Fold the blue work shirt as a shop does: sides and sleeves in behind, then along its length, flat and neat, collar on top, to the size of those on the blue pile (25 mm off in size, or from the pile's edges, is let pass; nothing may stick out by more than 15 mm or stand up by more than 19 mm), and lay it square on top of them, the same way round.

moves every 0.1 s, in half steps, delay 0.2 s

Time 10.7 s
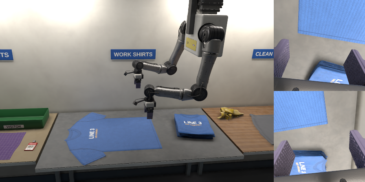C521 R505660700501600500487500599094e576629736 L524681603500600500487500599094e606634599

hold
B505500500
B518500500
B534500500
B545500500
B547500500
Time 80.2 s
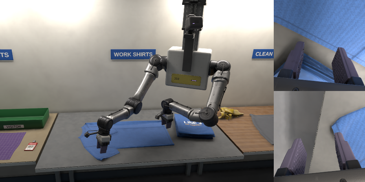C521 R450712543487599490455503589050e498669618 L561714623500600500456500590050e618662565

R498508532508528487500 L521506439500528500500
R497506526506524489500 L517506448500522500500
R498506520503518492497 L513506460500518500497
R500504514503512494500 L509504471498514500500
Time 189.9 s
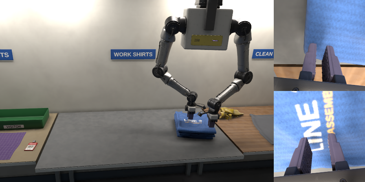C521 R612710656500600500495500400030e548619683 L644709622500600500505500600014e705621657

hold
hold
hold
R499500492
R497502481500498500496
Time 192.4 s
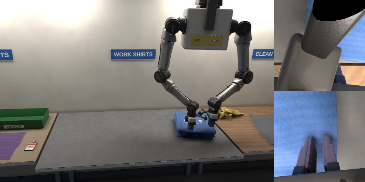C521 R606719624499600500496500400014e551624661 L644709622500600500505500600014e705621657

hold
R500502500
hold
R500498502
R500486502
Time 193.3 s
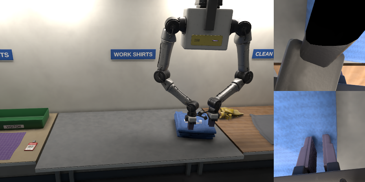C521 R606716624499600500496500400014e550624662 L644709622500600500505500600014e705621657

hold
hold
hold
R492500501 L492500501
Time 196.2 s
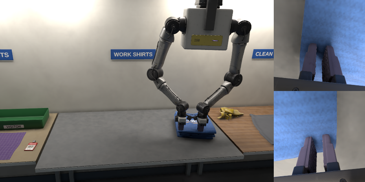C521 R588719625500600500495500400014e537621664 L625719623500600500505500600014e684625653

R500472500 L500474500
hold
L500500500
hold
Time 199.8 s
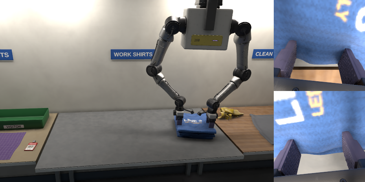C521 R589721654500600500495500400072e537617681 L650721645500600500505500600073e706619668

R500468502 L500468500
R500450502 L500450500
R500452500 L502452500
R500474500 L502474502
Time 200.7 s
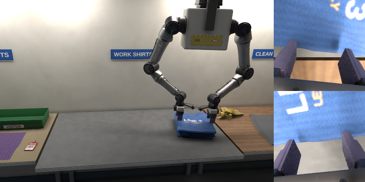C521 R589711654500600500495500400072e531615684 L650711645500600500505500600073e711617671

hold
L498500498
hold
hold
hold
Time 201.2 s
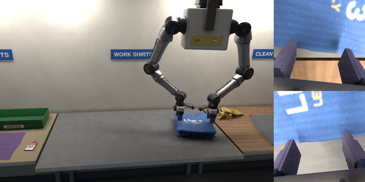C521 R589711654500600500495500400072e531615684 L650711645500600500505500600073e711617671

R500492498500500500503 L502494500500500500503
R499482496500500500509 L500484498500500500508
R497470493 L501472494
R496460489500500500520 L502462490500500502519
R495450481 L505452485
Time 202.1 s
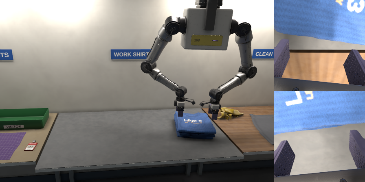C521 R588697649500600500495500400094e526612685 L651698641499600500505500600094e717614671

R488452453 L509452461
R486454451 L510454455
R485454447 L511454449
R484456440 L512456445
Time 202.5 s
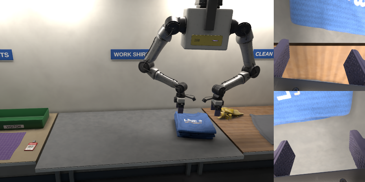C521 R585686640499600500495500400094e521611682 L653687634499600500505500600094e721613668

R483460436 L512460441
R482464430 L516464436
R480468427 L516466432
R479472425 L515470429
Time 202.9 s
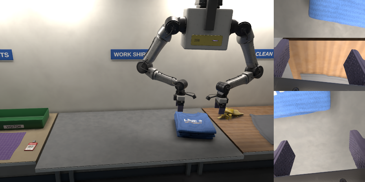C521 R581676625500600500495500400094e517612673 L656677620500600500505500600094e725613660

R478478427 L514474433
R481484436 L513480439
R485488447 L511486449
R491492462 L509492463
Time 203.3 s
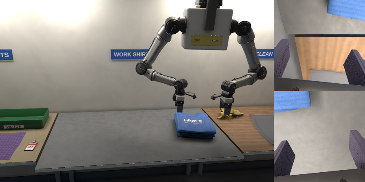C521 R577671610500600500495500400094e516612663 L659671606500600500505500600094e726613651

R495496473 L506496477
R498500489
L500500498
R498500500
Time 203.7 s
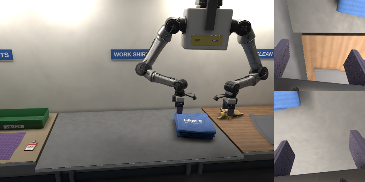C521 R576670604500600500495500400094e516613659 L660670600500600500505500600094e726613647

hold
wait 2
L502502502
hold
hold
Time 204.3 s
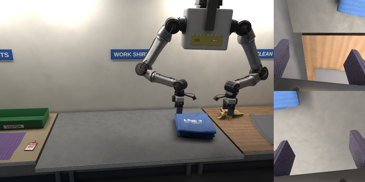C521 R576670604500600500495500400094e516613659 L660670600500600500505500600094e726613647

hold
hold
hold
hold
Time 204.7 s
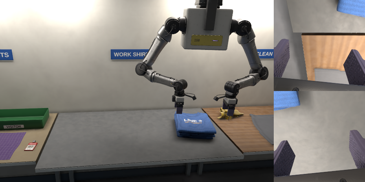C521 R576670604500600500495500400094e516613659 L661670600500600500505500600094e727613648

hold
hold
hold
hold
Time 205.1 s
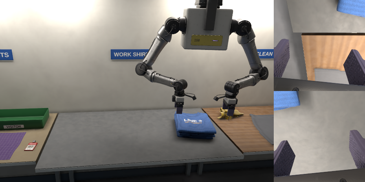C521 R576670604500600500495500400094e516613659 L661670600500600500505500600094e727613648

done
